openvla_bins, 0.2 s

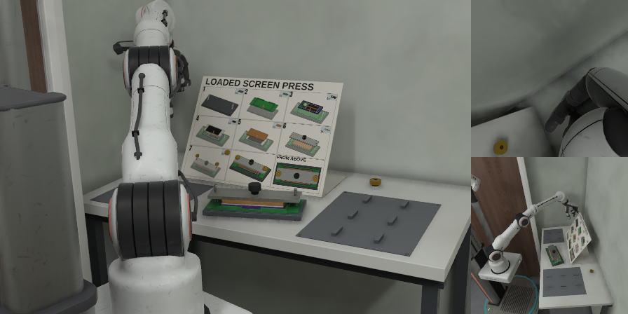R -191 -139 1759, 19 94 28, -11 -26 96, 24, tips 21 34 176, 22 98 178, 9 62 105, -14 57 94, -30 56 85. Base. Camera 519, -3 -96 -27

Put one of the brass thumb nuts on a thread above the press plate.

124 160 145 129 125 127 46 128 128 128 128 128 128 128 128 128 128 128 128 128 128 128 128 128 128
